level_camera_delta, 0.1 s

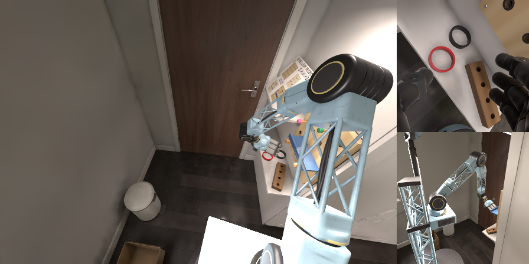R 455 779 589, 69 71 14, 58 -43 -69, 89, tips 0 -57 175, 30 55 178, 0 55 178, -30 55 178. Base. Camera 939, 0 73 69, 100 0 0

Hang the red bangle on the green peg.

R523546523518512491501t500500500i500500500m500500500 B500500500
